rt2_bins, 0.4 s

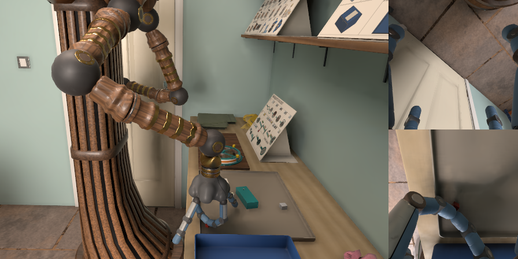R 389 -548 16, 0 0 -100, 71 -71 0, 0, tips 0 -7 162, 141 0 162, 0 8 163, -138 0 164. L -117 518 1, 0 0 -100, 0 -100 0, 195, tips 0 110 179, 110 0 179, 0 -110 179, -110 0 179. Base. Camera 337 -1375 611, 0 95 -31, 100 1 2

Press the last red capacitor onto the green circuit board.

0 135 147 128 128 128 128 255 128 128 128 128 128 128 128 128 128 128 128 128 128 128 128 128 128 128 0 128 128 128 128 128 128 128 128 128 128 128 128 128 128 128
